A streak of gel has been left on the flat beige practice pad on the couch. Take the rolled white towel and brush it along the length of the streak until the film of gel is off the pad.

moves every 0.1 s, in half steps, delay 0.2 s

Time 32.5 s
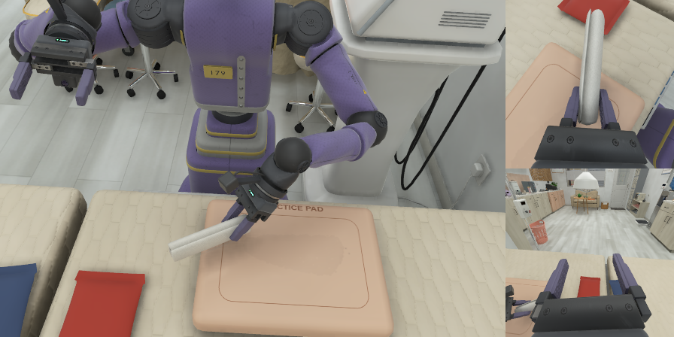C550 R437585348505507400401485494068e396613421 L493659344442574464459512591027e565637397

L406498499494536498500
L408504499494536498500
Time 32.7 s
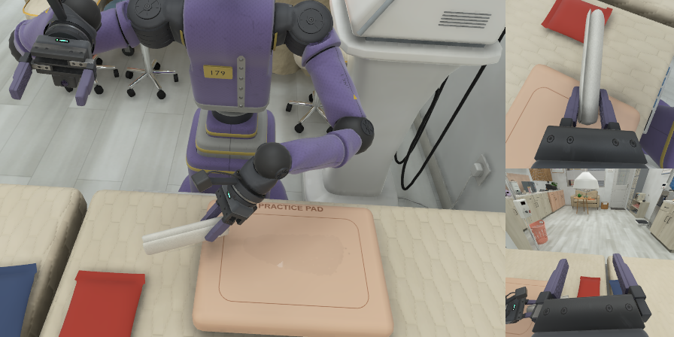C550 R437585348505507400401485494068e396613421 L483659344439573471472514595027e558638392

L415520500494534498500
L425538499494530498500
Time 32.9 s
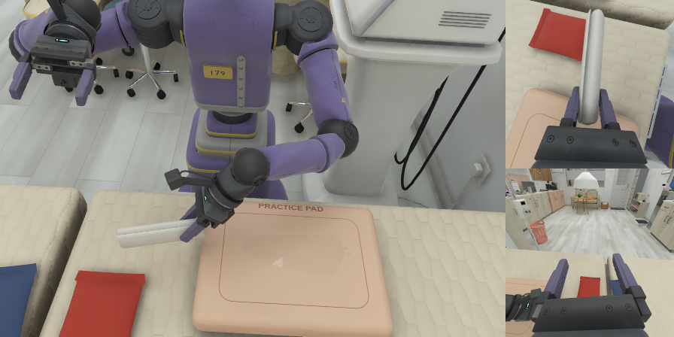C550 R437585348505507400401485494068e396613421 L472659344436574479486516598027e549636388

L446558501496520500500
L466570500497508501500
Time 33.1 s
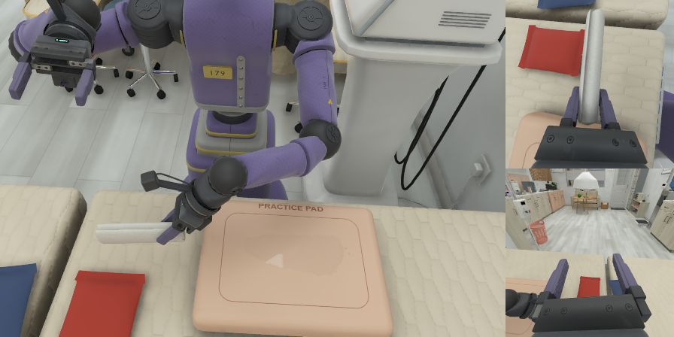C550 R437585348505507400401485494068e396613421 L462662343435574486499518598027e540635385

L483566500
L496554500500500500500
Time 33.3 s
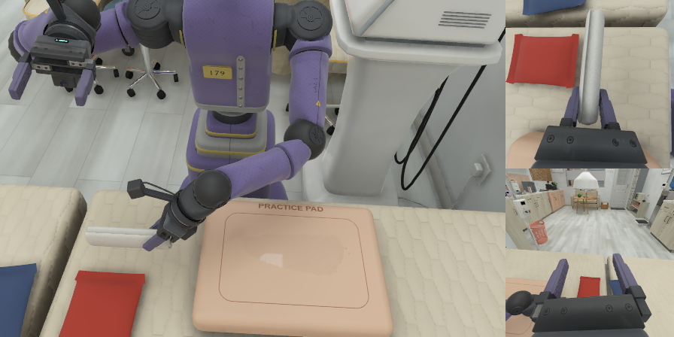C550 R437585348505507400401486494068e396613421 L457669343434574489505519598027e532636385

L501538503
L501524503
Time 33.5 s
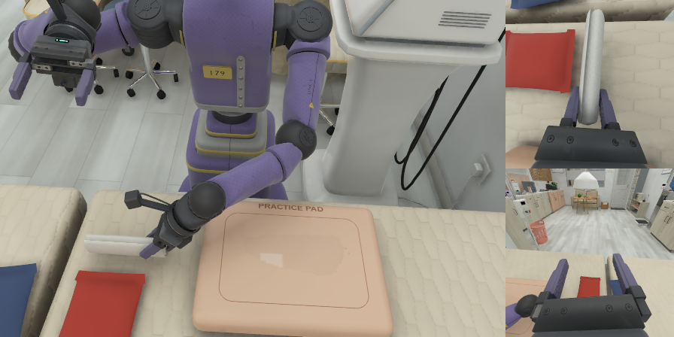C550 R437585348505507400401485494068e396613421 L455676343434574489506519598027e528638387

L501510503
L503502503
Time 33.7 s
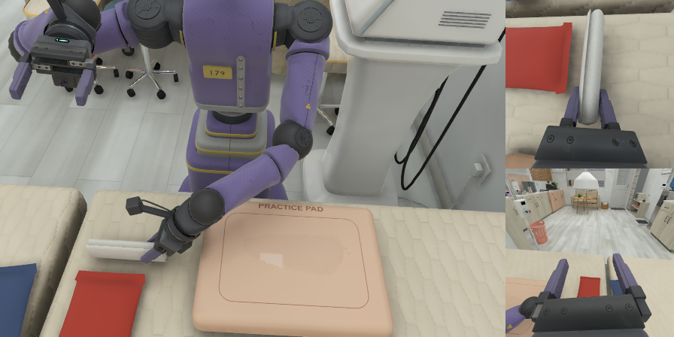C550 R437585348505507400401485494068e396613421 L455680343434574490506519598027e527639387

hold
hold
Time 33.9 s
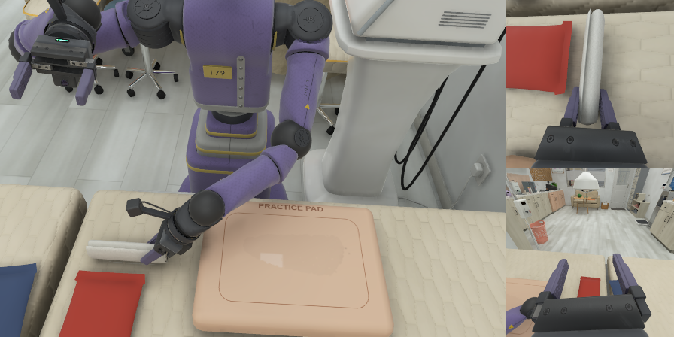C550 R437585348505507400401485494068e396613421 L454680343433574489506519598027e526639388

L503498503500500500500
hold
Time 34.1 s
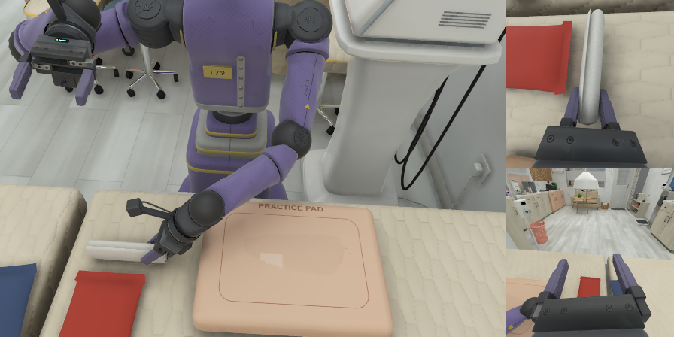C550 R437585348505507400401485494068e396613421 L454680343433574489506519598027e526639388

hold
hold
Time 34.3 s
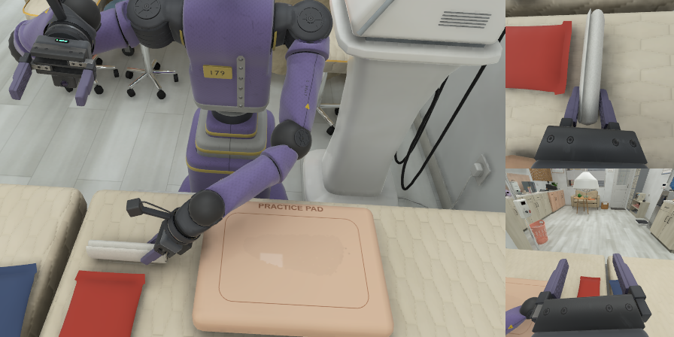C550 R437585348505507400401485494068e396613421 L454680343433574490506519598027e526639388

L501498503500500500540
L501498503500500500540
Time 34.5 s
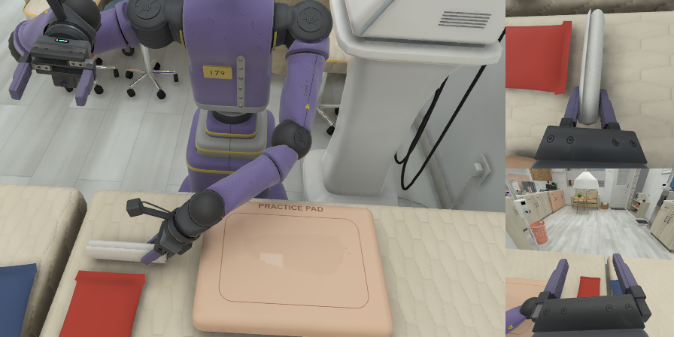C550 R437585348505507400401485494068e396613421 L454680343433574490506519598027e526639388

L503498503500500500540
hold
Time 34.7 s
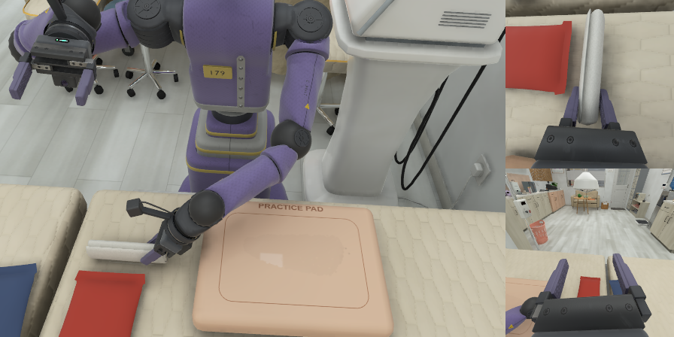C550 R437585348505507400401485494068e396613421 L454680343433574490506519598035e526639388

hold
hold
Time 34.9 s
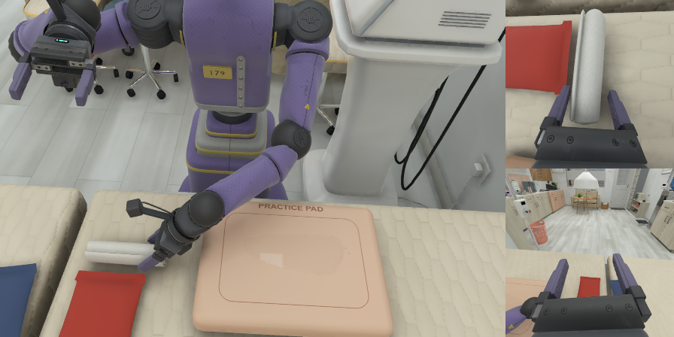C550 R437585348505507400401486494068e396613421 L454681343433574490506519598064e526639388

L505490504
L513472505500498500500
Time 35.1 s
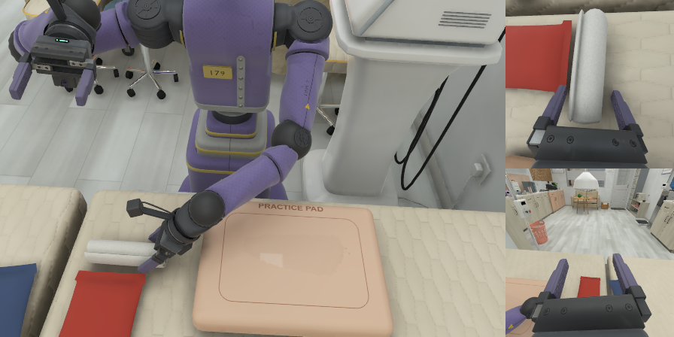C550 R437585348505507400401485494068e396613421 L455680343433574490506519598068e526639388

L523450507
L533426508
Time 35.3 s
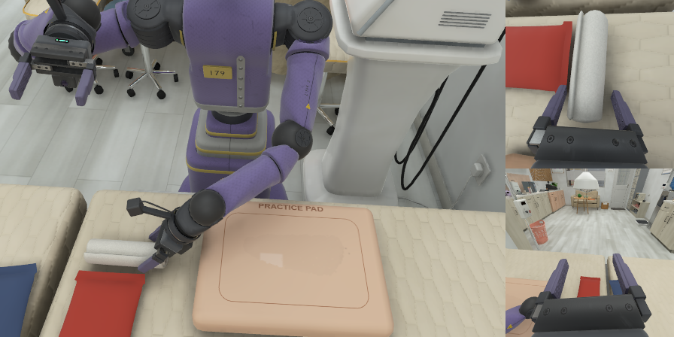C550 R437585348505507400401486494068e396613421 L455679343433574490506519598068e527639388

L540414509
L541416509
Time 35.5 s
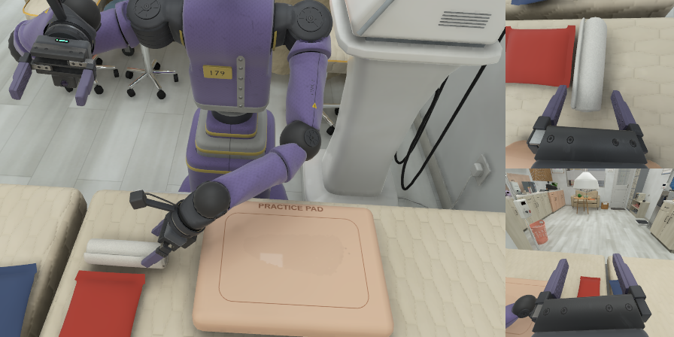C550 R437585348505507400401485494068e396613421 L458673344434574489505519598068e531638387

L537426510
L531442508
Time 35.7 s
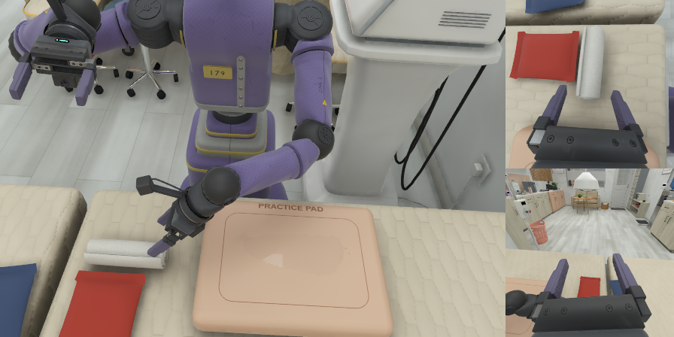C550 R437585348505507400401485494068e396613421 L461665344434574489505519598068e536636385

L524460505
L511480504
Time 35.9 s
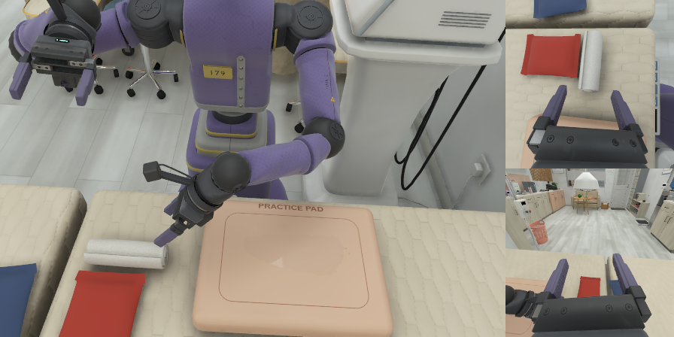C550 R437585348505507400401485494068e396613421 L466656345434574489505519598068e541633384

L503492503
hold
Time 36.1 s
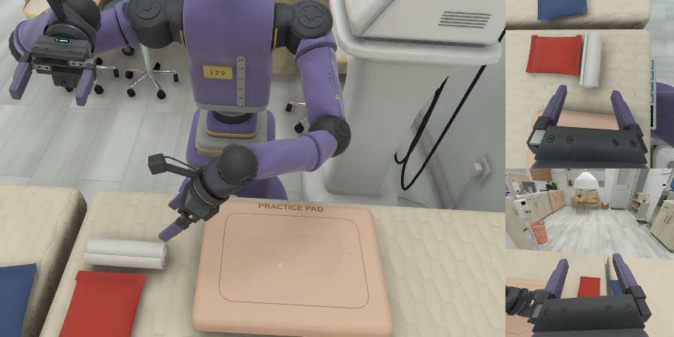C550 R437585348505507400401485494068e396613421 L468652345434574489505519598068e543631384

hold
hold
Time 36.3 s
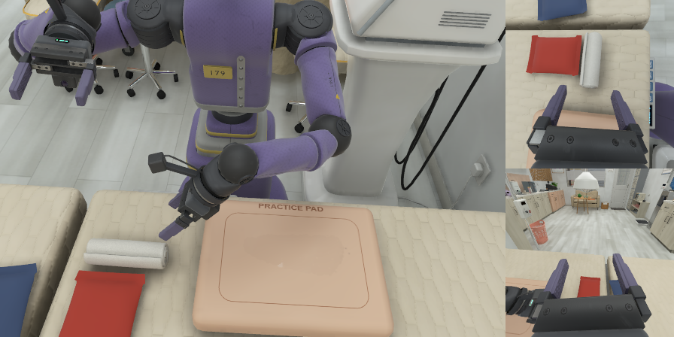C550 R437585348505507400401485494068e396613421 L468652345434574489505519598068e543631384

hold
hold
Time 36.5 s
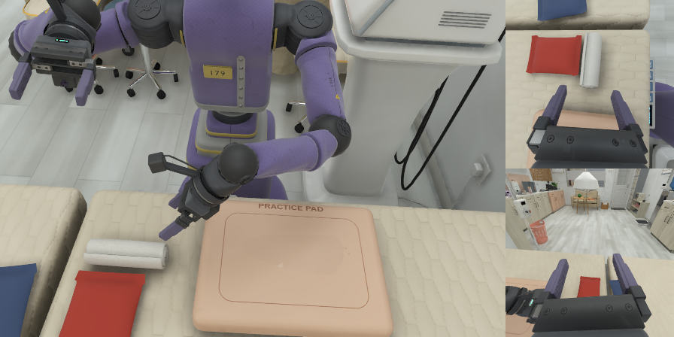C550 R437585348505507400401485494068e396613421 L468652345434574489505519598068e543631384

hold
hold
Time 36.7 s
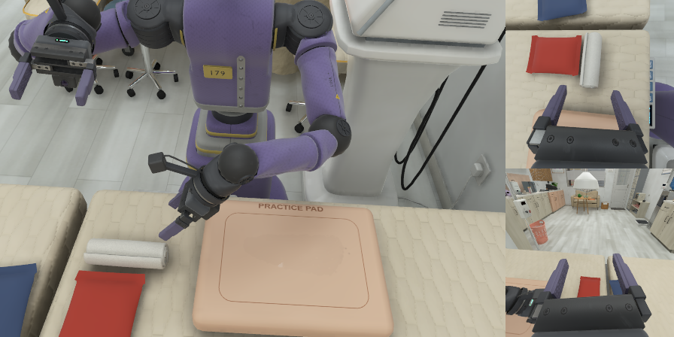C550 R437585348505507400401485494068e396613421 L468652345434574489505519598068e543631384

hold
hold
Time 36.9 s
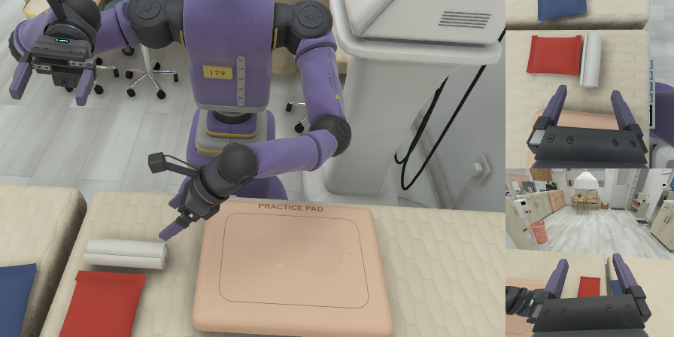C550 R437585348505507400401485494068e396613421 L468652345434574489505519598068e543631384

hold
hold
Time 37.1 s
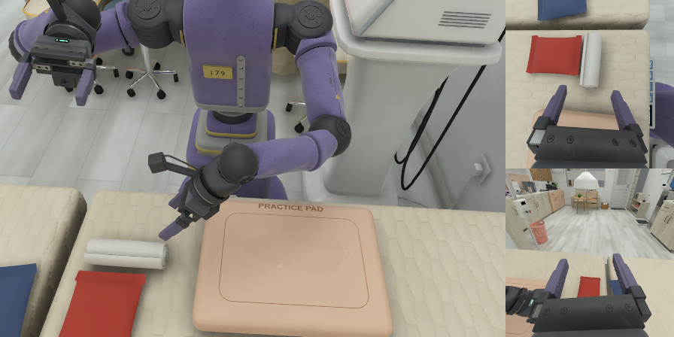C550 R437585348505507400401485494068e396613421 L468652345434574489505519598068e543631384

hold
hold
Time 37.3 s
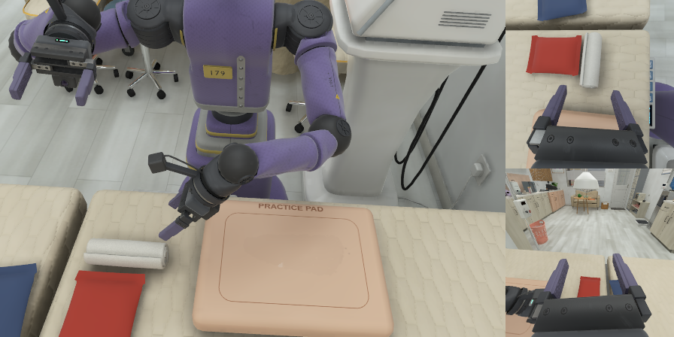C550 R437585348505507400401485494068e396613421 L468652345434574489505519598068e543631384

hold
hold
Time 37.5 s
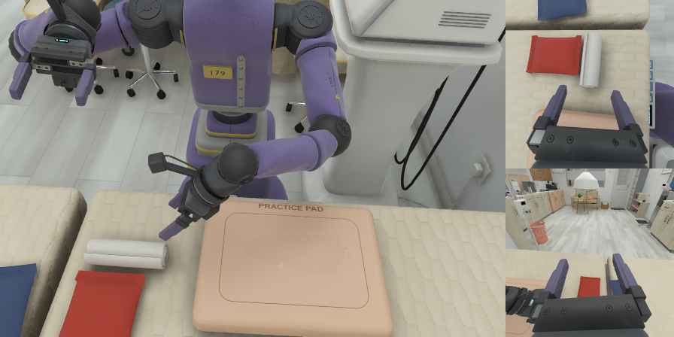C550 R437585348505507400401485494068e396613421 L468652345434574489505519598068e543631384

done
